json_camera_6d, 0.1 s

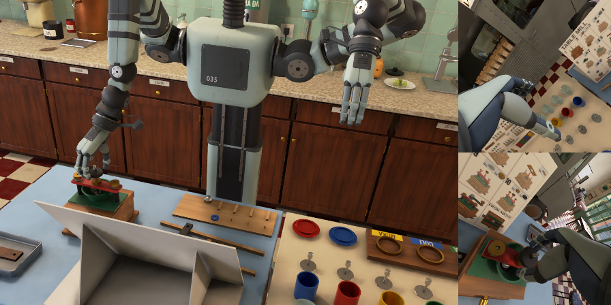R -350 47 1055, -5 85 52, -60 39 -70, 44, tips 13 11 104, 20 68 106, 6 67 106, -8 34 55. L 243 -88 832, -6 86 51, 25 -48 84, 81, tips 13 10 103, 18 -89 104, 3 -89 105, -11 -90 102. Base. Camera 776, 6 -86 -51
{"right": {"position": [-0.350, 0.047, 1.055], "rotation": [0.797, 0.347, -0.494, -0.602, 0.387, -0.698], "gripper": 0.044, "thumb": [0.013, 0.011, 0.104], "index": [0.020, 0.068, 0.106], "middle": [0.006, 0.067, 0.106], "ring": [-0.008, 0.034, 0.055]}, "left": {"position": [0.243, -0.088, 0.832], "rotation": [-0.966, -0.175, 0.189, 0.251, -0.479, 0.841], "gripper": 0.081, "thumb": [0.013, 0.010, 0.103], "index": [0.018, -0.089, 0.104], "middle": [0.003, -0.089, 0.105], "ring": [-0.011, -0.090, 0.102]}, "base": [0.000, 0.000, 0.000]}

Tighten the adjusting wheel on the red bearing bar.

{"right": {"position": [-0.350, 0.048, 1.055], "rotation": [0.957, 0.188, -0.220, -0.285, 0.483, -0.828], "gripper": 0.045, "thumb": [0.013, 0.011, 0.104], "index": [0.020, 0.069, 0.106], "middle": [0.006, 0.067, 0.106], "ring": [-0.008, 0.034, 0.055]}, "left": {"position": [0.243, -0.088, 0.831], "rotation": [-0.966, -0.173, 0.190, 0.251, -0.479, 0.841], "gripper": 0.081, "thumb": [0.013, 0.010, 0.103], "index": [0.018, -0.089, 0.104], "middle": [0.003, -0.089, 0.105], "ring": [-0.011, -0.090, 0.102]}, "base": [0.000, 0.000, 0.000]}
